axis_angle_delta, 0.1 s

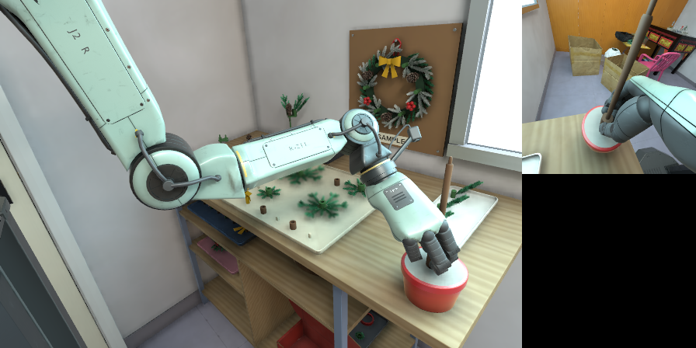R 535 -248 104, 34 -17 -93, -45 -89 0, 18, tips 20 37 148, 31 73 150, 8 74 149, -13 51 67. Camera 73 -480 521, 44 78 -44, 84 -54 -12

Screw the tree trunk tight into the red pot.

position: 0.0 0.1 0.0; rotation: 0.02 0.03 -1.00 20.0; gripper: 0.2; thumb: 0.2 1.6 -0.5; index: -0.1 -0.9 -0.3; middle: 0.0 -0.6 -0.2; ring: 0.0 0.0 0.0
